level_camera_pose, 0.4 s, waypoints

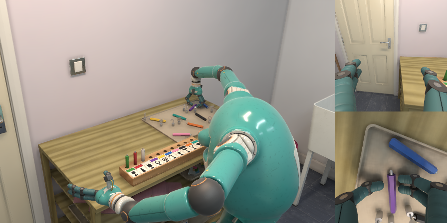R 202 969 2027, 1 100 -1, 88 -1 -48, 26, tips 0 -22 129, 12 21 131, -12 21 131. L -257 772 979, -72 5 70, 70 6 71, 126, tips 0 75 145, 12 -74 147, -12 -74 147. Base. Camera 977, 1 45 89, 100 -3 0
R550742757501600499588499452026t500500500i500500500m500500500 L436693495428505570570506571126t500500500i500500500m500500500 B500500500

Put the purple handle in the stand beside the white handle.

R550744757501600499587499451026i500501500 L436693495429505570570506571126
